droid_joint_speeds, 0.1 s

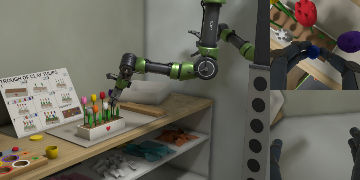R joints 4 -12 130 0 -74 0, 570 -256 372, 99 -7 -12, 12 -1 99, 126, tips 0 -75 146, 12 74 147, -12 74 147. L joints 41 -4 102 41 -79 77, 460 453 144, 31 26 -91, 62 -79 -2, 15, tips 0 15 143, 12 -15 145, -12 -19 145. Torso joints 777. Base. Camera -872 1472 611, 73 -64 -23, -66 -75 0

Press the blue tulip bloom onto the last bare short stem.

[0.01, 0.00, 0.00, 0.01, 0.00, -0.01, 0.00, 0.000, 0.000, 0.000, 0.000, 0.000, 0.000, 0.000, 0.000, 0.000, 0.14, -0.16, 0.04, 0.29, 0.19, -0.23, 1.00, 0.000, 0.000, 0.000, 0.000, 0.000, 0.000, 0.000, 0.000, 0.000, 0.000, 0.000, 0.000, 0.00]
